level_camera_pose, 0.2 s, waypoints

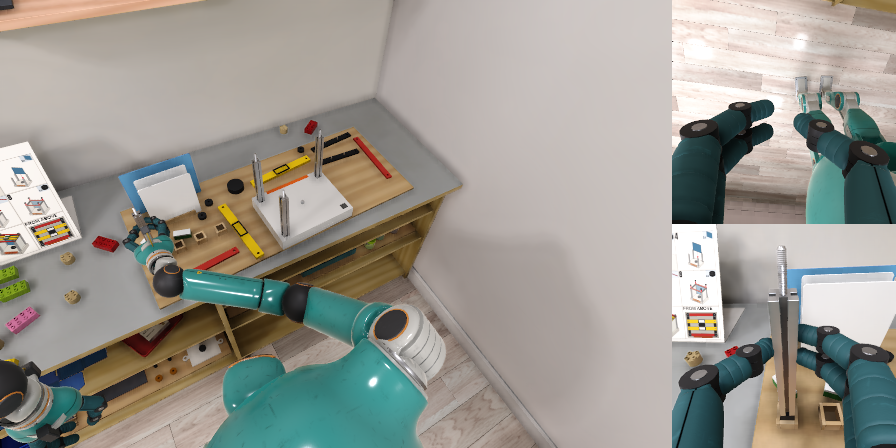R -443 831 592, -57 24 79, 81 0 59, 13, tips 0 -15 144, 12 16 146, -12 16 145. L -377 751 115, 1 100 0, 81 -1 58, 16, tips 0 17 145, 12 -16 147, -12 -17 146. Base. Camera 1001, 6 79 61, 100 -8 0
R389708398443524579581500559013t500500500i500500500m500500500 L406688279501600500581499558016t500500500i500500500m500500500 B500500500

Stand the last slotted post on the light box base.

R390698398443524578581500559000t500531481i500474488m500475488 L406688279501600500581499558017
